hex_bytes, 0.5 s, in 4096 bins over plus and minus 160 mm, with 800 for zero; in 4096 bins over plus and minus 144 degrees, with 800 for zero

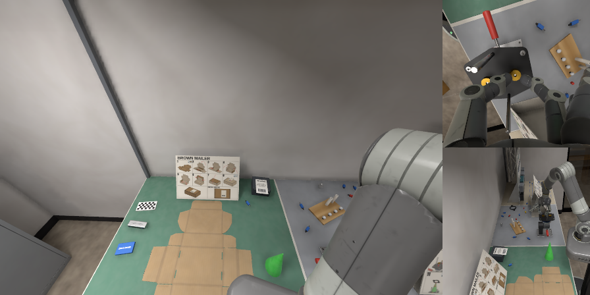R 576 654 230, -3 100 9, 35 -7 94, 14, tips 0 -20 176, 30 123 159, 0 18 178, -30 121 160. Base. Camera 903, 0 62 79, 100 0 0

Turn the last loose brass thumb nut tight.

8117F17F77DF7AD4EEE588008008008008087F3800800800800800800800800800
